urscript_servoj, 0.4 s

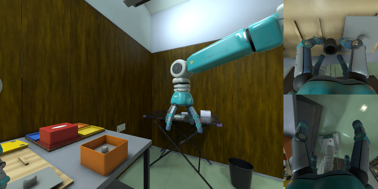R joints 104 34 -102 57 -62 77 5, 594 -154 125, 0 2 -100, -83 -56 -1, 126, tips 0 -73 123, 72 0 123, 0 73 123, -72 0 123. L joints 85 81 -94 130 -93 68 77, 354 306 47, 1 0 -100, 98 18 1, 56, tips 0 35 123, 35 0 123, 0 -35 123, -35 0 123. Torso joints 379. Base. Head 0 0. Camera 168 0 243, 100 0 0, 0 -100 0
servoj([1.8142, 0.5925, -1.7765, 1.0033, -1.0899, 1.3434, 0.0811]) # right
rq_move(0) # right
set_thumb([0.000, -0.073, 0.123]) # right
set_index([0.072, 0.000, 0.123]) # right
set_middle([0.000, 0.073, 0.123]) # right
set_ring([-0.072, 0.000, 0.123]) # right
servoj([1.4876, 1.4213, -1.6399, 2.2764, -1.6243, 1.1859, 1.3397]) # left
rq_move(142) # left
set_thumb([0.000, 0.035, 0.123]) # left
set_index([0.035, 0.000, 0.123]) # left
set_middle([0.000, -0.035, 0.123]) # left
set_ring([-0.035, 0.000, 0.123]) # left
set_torso([0.379])
set_base([0.000, 0.000, 0.0000])
set_head([0.0011, 0.0016])

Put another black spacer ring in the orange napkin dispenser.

set_thumb([0.000, -0.072, 0.123]) # right
set_index([0.072, 0.000, 0.124]) # right
set_ring([-0.073, 0.000, 0.123]) # right
servoj([1.4656, 1.4121, -1.6477, 2.2708, -1.6514, 1.1710, 1.3458]) # left
set_base([0.000, 0.000, 0.0004])
